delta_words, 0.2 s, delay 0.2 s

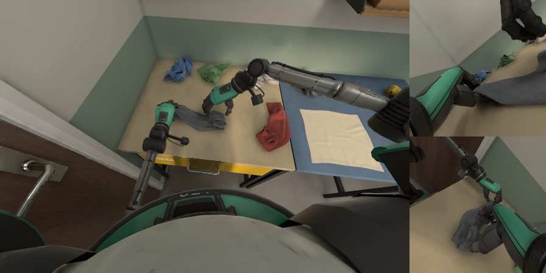R 59 454 348, 0 100 0, -100 0 -5, 62, tips 15 8 124, 21 85 125, 4 85 125, -13 86 121, -27 88 110. L -130 504 405, 9 71 70, -8 71 -70, 0, tips 17 -42 123, 21 -58 125, 4 -55 125, -13 -51 122, -28 -53 109. Base. Head -8 57. Camera 1322, 1 88 47, 100 -1 0

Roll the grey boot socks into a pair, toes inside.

R right 11 down 4 away 4 cw 2 tipleft 2 close 1t500501500i500499500m500499500r500499500l500497501 L down 2t498507500i500499499m500495500r500493499l499492500 B500500500
